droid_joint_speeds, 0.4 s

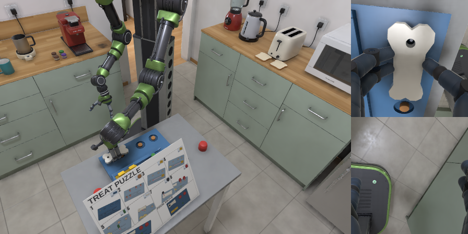R joints 1 -30 95 30 -62 55, 278 -205 720, 32 -22 -92, 21 -93 29, 126, tips 0 -75 146, 12 74 147, -12 74 147. L joints 3 33 58 36 -110 67, 629 187 923, 0 0 -100, -46 -89 0, 34, tips 0 25 144, 12 -26 146, -12 -26 146. Torso joints 727. Base. Camera 1088 693 1826, -65 -27 -71, -43 90 4

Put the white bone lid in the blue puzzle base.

[0.00, 0.00, 0.00, 0.00, 0.00, 0.00, 0.00, 0.000, 0.000, 0.000, 0.000, 0.000, 0.000, 0.000, 0.000, 0.000, -0.01, 0.03, -0.18, -0.05, 0.13, -0.09, 0.85, 0.000, 0.000, 0.000, 0.000, 0.000, 0.000, 0.000, 0.000, 0.000, 0.000, 0.000, 0.000, 0.000]
